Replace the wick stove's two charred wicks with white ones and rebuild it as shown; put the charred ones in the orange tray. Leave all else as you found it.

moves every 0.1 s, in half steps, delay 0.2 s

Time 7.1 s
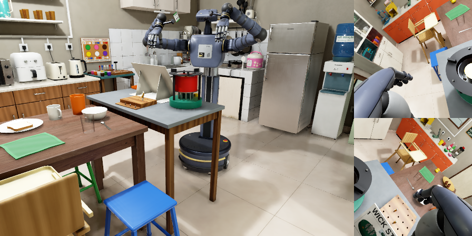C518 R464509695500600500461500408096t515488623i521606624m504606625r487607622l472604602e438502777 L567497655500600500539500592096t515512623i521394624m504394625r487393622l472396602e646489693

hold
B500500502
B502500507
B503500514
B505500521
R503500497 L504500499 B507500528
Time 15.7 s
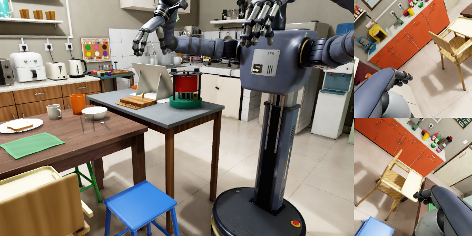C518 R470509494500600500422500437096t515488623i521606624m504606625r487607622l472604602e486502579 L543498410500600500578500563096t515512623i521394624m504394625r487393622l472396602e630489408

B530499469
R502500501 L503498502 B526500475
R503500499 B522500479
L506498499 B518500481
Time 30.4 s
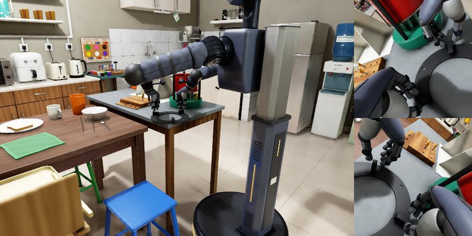C518 R507591608500600493434505575021t515528624i520564625m504564625r488563622l472565609e586533647 L467591599502600494471494404020t515471624i521436625m504435625r488436622l472435609e455530502

R520398530496510502500 L512396531498494496500
R520398530496510502500 L512396531498494493500e490466540
R522400534495512504500 L514400535498494493500
R528404540495514504500 L518406543496492495500
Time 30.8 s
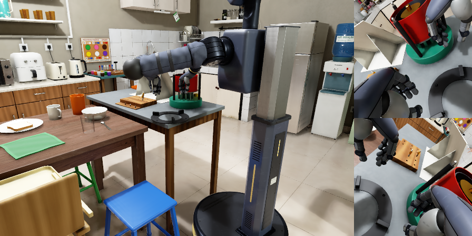C518 R511568615497600491439505579021t515528624i521565625m504565625r488565622l472567609e590523653 L469568606506600493476494403020t515471624i521436625m504435625r488435622l472433609e453524509

R537414552495518506500 L523414557496490492500
R544424562494522508500 L528422567497488490500
R550438574491524509500 L532438578495484489500
R555454580491526509500e576498518 L535456585494482488500
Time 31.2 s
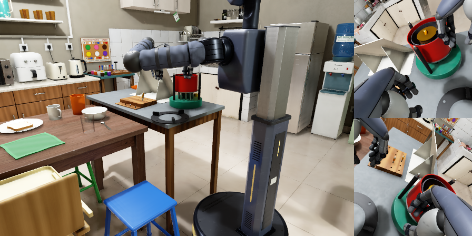C518 R518548625491599488449506586021t515528624i521565625m504565625r488565622l472567609e601514658 L474548616512599491482493402020t515471624i521436625m504435625r488435622l472433609e453518524

R559478585490530510500e584510514 L537478592494482488500e524480592
R561500586490530510500 L538498594495482486500
R559518582490528510500 L536518590497482488500
R551530572491526509500 L533532581497484490500
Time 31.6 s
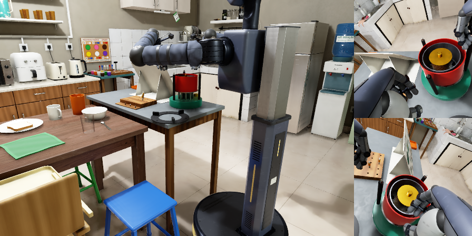C518 R530539642480597484468509594021t515528624i521565625m504565625r488565622l472567609e620515661 L482539636523597488494489401020t515471624i521436625m504435625r488435622l472433609e458514544

R537534552494520505500 L523536557498488493500
R522530531498512503500 L512532534499492494500
R508518513 L502520514
R502506501500502500500
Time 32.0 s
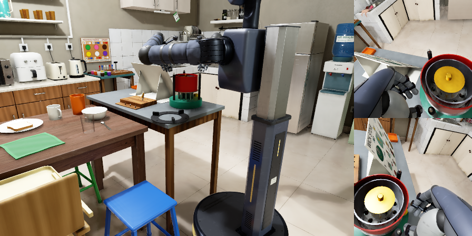C518 R540546657471594482485514598021t515528624i521565625m504565625r488565622l472567609e634519661 L489546652531594488505486401020t515471624i521436625m504435625r488435622l472433609e464517556

R498500499
hold
hold
hold
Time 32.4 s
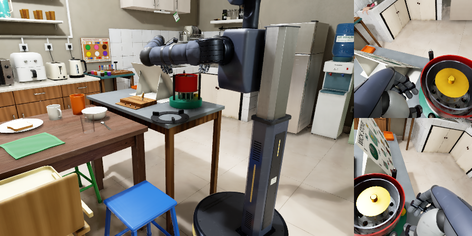C518 R540547657471594482486514598021t515528624i521565625m504565625r488565622l472567609e634519661 L489547652532594489505486401020t515471624i521436625m504435625r488435622l472433609e464517556

R498512499t500506500i500495500m500496500r500494500l501495500 L500512500t500495500i500504500m500505500r500505500l501505500
R498522499500498500500 L500522500499500502500
R498524499i500495500m500496500r500494500 L500524500t500495500i500504500m500505500r500505500
R501520498t500504500i500496500m500496500l500497500 L502520501t500499500i500501500m501500500r500504500l500503500
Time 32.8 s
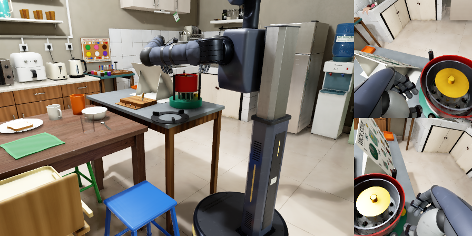C518 R540549657471594482485514598017t515531624i521563625m504563625r487562622l472565609e634521660 L489549652532594489505486401017t515469624i521437625m504438625r488437622l472436609e464519556

R501516498t501511497i500494498m500498499 L500516500t501488496i500506498m500503499r500502500
R500514500t500502500i500499500m500498500 L500514500t500498500i500502500m500502500
R500514500t501511496i499494498m500498499 L500514500t501489496i499506498m500504499
R500514500t500496501i500502501m500499501 L503514500t502480491i499510496m500506497
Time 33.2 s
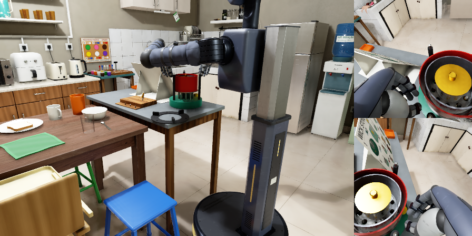C518 R540553657471594482485514598003t515539623i521556625m504559624r488558622l473561609e635522660 L489553652531594488505486401005t515462623i521442624m504441625r488441622l473440609e465520556

R496510499 L507512500t500498500i500501500m500501500
R490506500 L510508500t501492497i500505498m500502499
R487504498 L513502499t500510504i500498502m500497502
R487500498 L512498501t500509503
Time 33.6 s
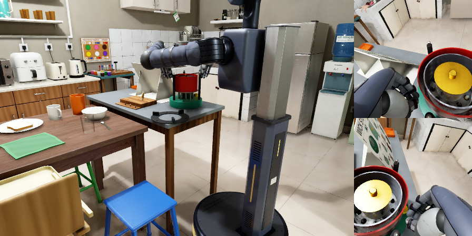C518 R539556657471594482485514598005t515537624i521557625m504558625r488558622l472560609e634523660 L490556652531594488505486401000t515455621i521444624m504445624r488441622l473440609e465522556

R490492497 L509492501
R491482499 L509484501i501498500
R494468498 L510470500i501498500e499482504
R495456496i501502501 L510458500i501497500m500499500e499476504
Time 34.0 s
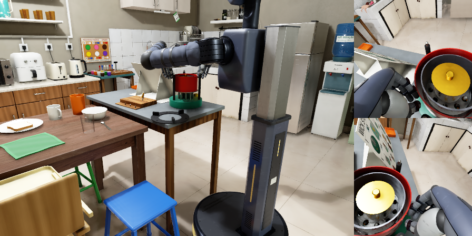C518 R538556657472594482485514598006t515537624i520557625m504558625r488558622l472560609e632523660 L491555653531594488506486401005t515463624i520444625m504443625r488441622l473440609e465521556

R495440496 L510440500e501470508
R494424498 L510424500i502497501e503464510
R494416498i501503501 L510416500i502497501e505460511
R495414496 L510416500e507456515
